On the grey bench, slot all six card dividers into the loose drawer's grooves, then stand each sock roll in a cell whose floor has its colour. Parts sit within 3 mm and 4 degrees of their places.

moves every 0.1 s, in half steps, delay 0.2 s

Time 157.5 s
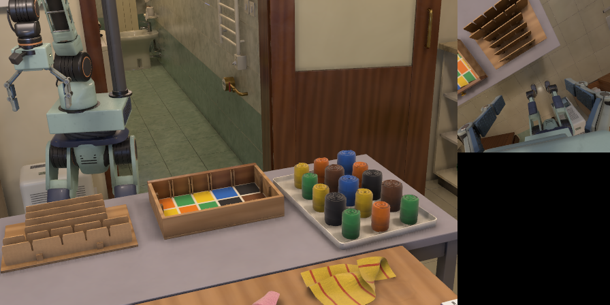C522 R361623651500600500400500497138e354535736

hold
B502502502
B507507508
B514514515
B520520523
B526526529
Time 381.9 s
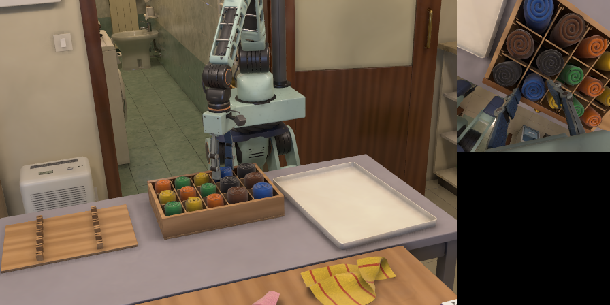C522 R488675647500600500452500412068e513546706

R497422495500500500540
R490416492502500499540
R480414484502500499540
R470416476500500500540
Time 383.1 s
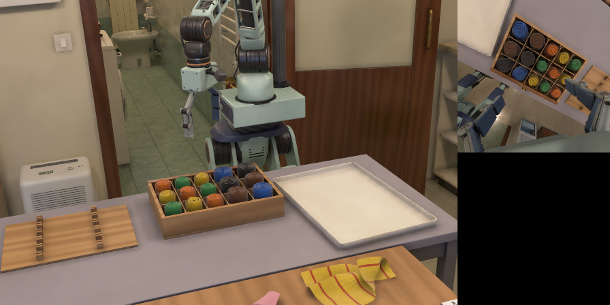C522 R476640637500600500452500412138e510542713

R499500498
hold
hold
hold
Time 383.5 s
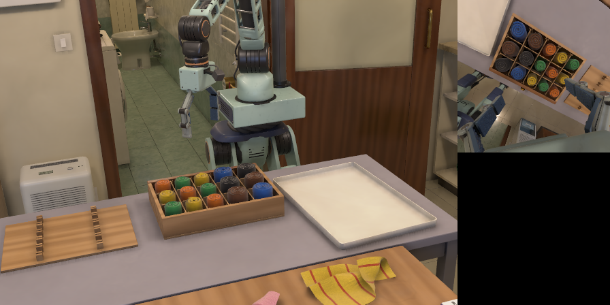C522 R475639637500600500452500412138e510543712

hold
hold
hold
hold
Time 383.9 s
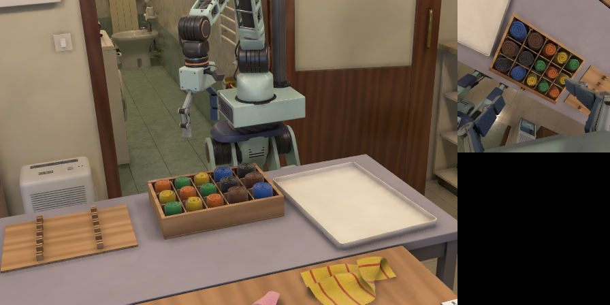C522 R475639637500600500452500412138e510543712

hold
hold
hold
hold
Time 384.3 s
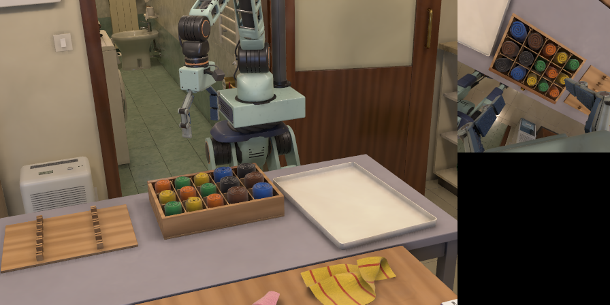C522 R475639637500600500452500412138e510543712

done
